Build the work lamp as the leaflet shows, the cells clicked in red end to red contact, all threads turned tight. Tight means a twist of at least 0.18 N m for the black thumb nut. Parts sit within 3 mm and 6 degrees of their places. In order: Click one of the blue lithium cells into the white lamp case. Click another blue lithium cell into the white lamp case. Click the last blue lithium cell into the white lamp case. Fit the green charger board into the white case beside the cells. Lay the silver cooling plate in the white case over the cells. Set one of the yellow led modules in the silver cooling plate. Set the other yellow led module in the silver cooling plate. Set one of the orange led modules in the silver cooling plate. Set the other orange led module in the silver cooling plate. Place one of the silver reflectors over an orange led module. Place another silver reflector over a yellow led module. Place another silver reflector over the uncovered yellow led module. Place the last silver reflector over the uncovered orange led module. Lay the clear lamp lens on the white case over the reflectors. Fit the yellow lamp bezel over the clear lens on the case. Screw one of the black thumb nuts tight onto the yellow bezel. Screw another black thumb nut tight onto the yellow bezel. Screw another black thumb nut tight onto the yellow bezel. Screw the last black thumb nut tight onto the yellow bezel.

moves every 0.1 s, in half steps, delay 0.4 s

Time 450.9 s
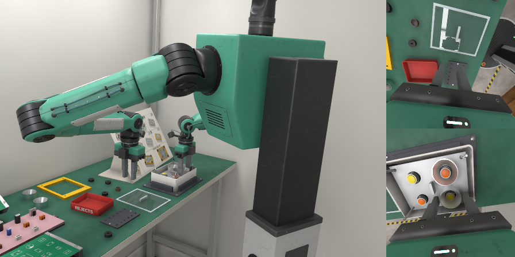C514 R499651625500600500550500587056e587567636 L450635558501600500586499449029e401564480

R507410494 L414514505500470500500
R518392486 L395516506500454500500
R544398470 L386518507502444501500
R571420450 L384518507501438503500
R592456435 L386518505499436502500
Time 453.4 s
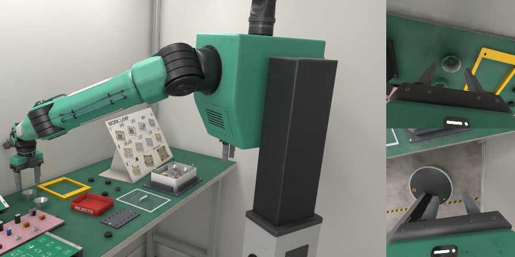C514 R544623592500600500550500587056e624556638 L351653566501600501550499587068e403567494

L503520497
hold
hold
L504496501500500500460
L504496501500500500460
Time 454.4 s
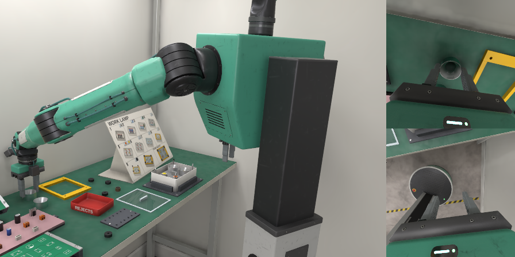C514 R544623592500600500550500587056e624556638 L351661566500600500550500587048e405570498

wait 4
L503474499
L504448500e484474481
L510416502e478462468
L524400505e478458463
L555406519e483466468
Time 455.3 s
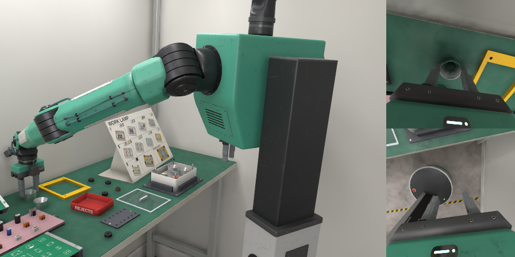C514 R544623592500600500550500587056e624556638 L352660566500600500550500587048e405570497

L587428531e490478477
L606458541
L614482544
L621498547
L619498546
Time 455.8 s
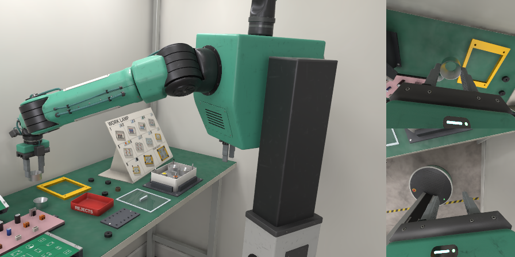C514 R544623591500600500550500587056e624556638 L362638570500600500550500587048e399560487

L619500546e510518534
L620498544e511516538
L618498545
L618498545
L618498544
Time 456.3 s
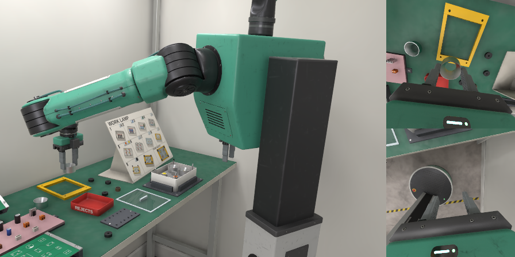C514 R544623592500600500550500587056e624556638 L392636582500600500550500587048e401564490

L618498544
L616498545e529524565
L618498545e534522569
L618498545e539524571
L618498544e545526573
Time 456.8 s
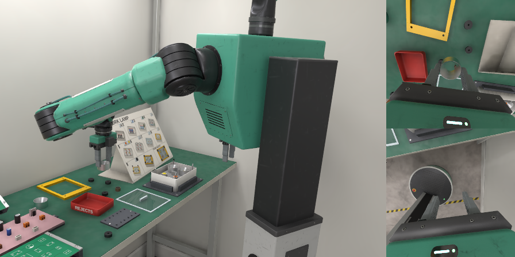C514 R544623592500600500550500587056e624556638 L423636594500600500550500587048e406570502

L618498544e548524574
L616498545e553522574
L610498543e556520571
L604498540e558516567
L583498530
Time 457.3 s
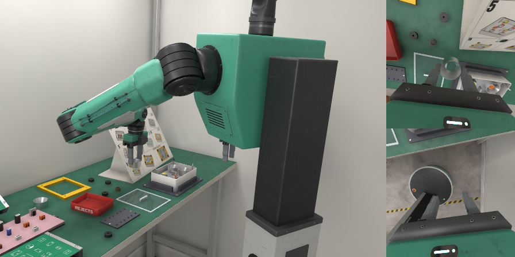C514 R544623592500600500550500587056e624556638 L454636606501600500550500587048e416577521

L557498520
L529498509
hold
hold
hold
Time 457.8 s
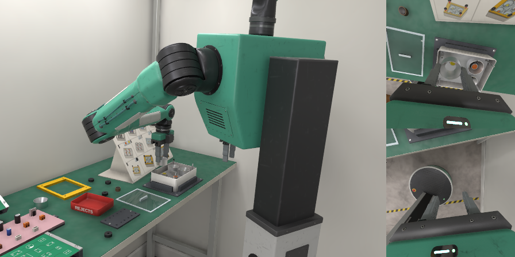C514 R544623592500600500550500587056e624556638 L477636615500600500550500587048e428580534

hold
hold
L500500496
L498500495
hold
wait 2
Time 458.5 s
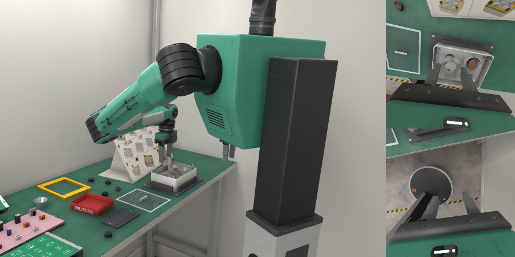C514 R544623592500600500550500587056e624556638 L479636616501600500550500587048e430581536

L501514498
L501532498
L500548496
L499550497
L501542498
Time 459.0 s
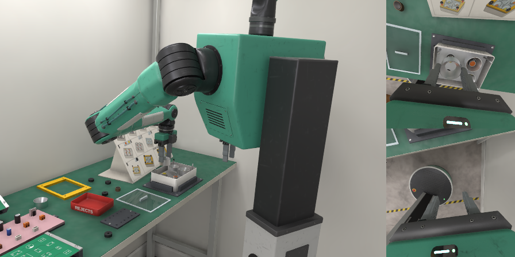C514 R544623592500600500550500587056e624556638 L479637616501600500550500587048e430581536

L501528498
L499522497
L499516497
L499508497
hold
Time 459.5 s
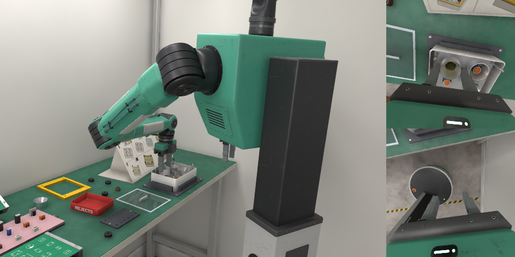C514 R544623592500600500550500587056e624556638 L479649616501600500550500587048e433585535

hold
L499500497500500500510
L499500497500500500508
L501500498
hold
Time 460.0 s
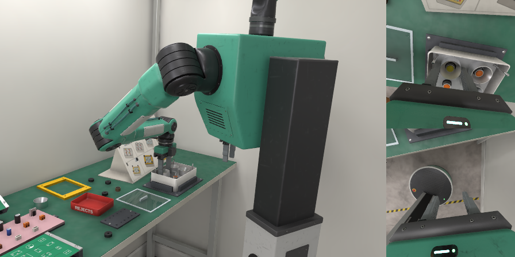C514 R544623592500600500550500587056e624556638 L479651616501600500550500587048e433586534

L501486498e494490504
L499464497
L487438491
L468422477
L440432462
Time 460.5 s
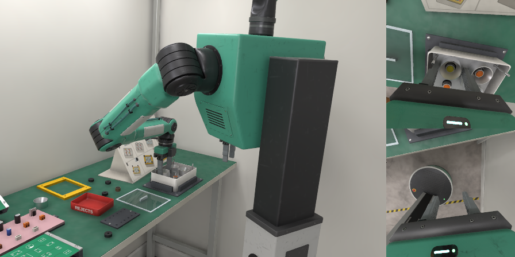C514 R544623592500600500550500587056e624556638 L479650616501600500550500587056e433586535

L414468445e438474439
L398498437500500500512
L392512435
L395518434
L395518434
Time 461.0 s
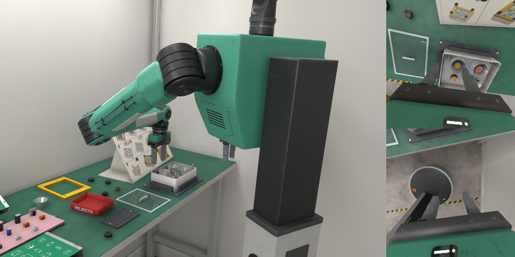C514 R544623592500600500550500587056e624556638 L468636609501600500550499587056e422579527

L396516436e460476420
L394518436e465472424
L394516436e470472428
L395516434
L397518434
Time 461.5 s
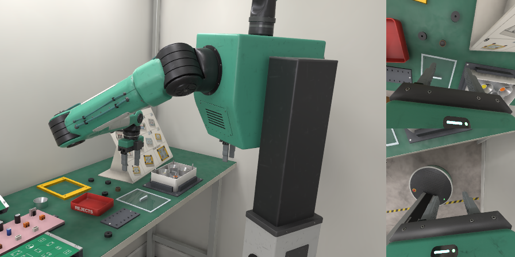C514 R544623592500600500550500587056e624556638 L439640592501600500550499587068e409575504

L396516436500500500500
L398516437
L398516437
L398516437e490474460
L394516436
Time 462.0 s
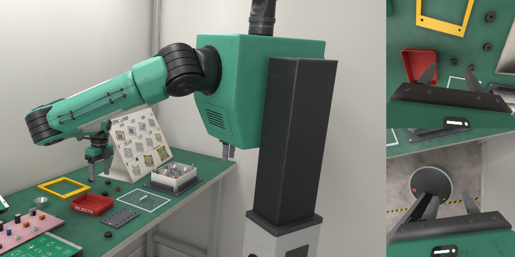C514 R544623592500600500550500587056e624556638 L411645575501600500550499587068e402568484

L396516436
L403516439
L417512449
L440508462
L466504476
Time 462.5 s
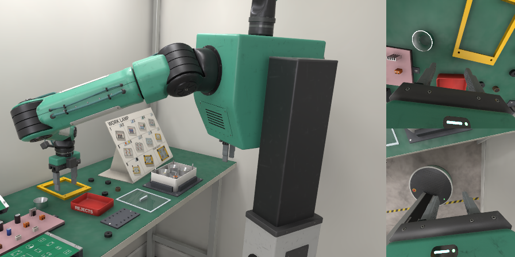C514 R544623592500600500550500587056e624556638 L383651559501600500550499587068e400562473

L487500489
hold
hold
hold
hold
